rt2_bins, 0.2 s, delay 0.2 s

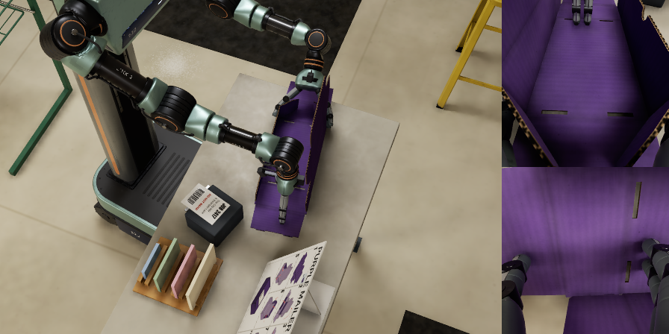R 629 -122 20, 2 1 -100, -30 95 0, 118, tips 0 -67 149, 12 66 149, -12 69 149. L 539 128 37, 26 -82 -50, -95 -30 -1, 126, tips 0 85 140, 12 -83 140, -12 -77 145. Base. Camera 1075 -945 1767, -29 42 -86, 85 52 -3

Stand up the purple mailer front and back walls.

0 130 121 141 133 137 92 14 128 121 125 128 140 125 128 133 126 128 128 128 128 128 128 0 128 128 128 128 127 127 128 128 128 128 128 128
